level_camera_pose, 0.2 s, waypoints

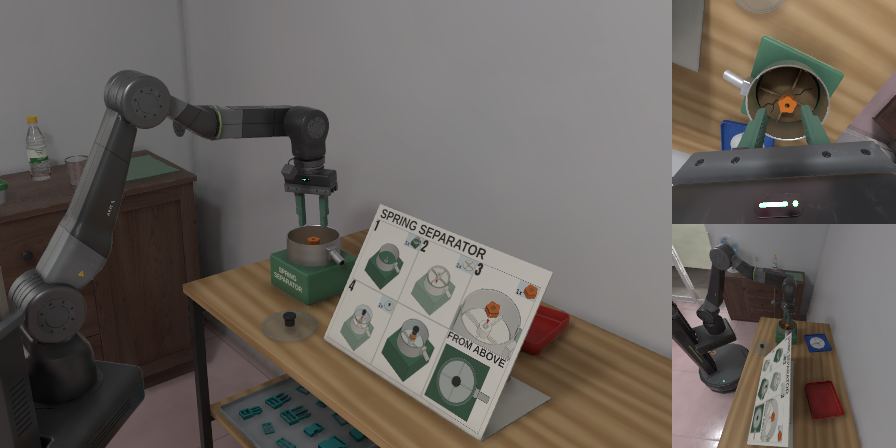R -53 606 1547, 4 100 0, -92 4 40, 43. Base. Camera 777, 0 37 93, 100 0 0
R487651637504600500408504540043 B500500500

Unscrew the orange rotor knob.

R487655638500600500411500546043
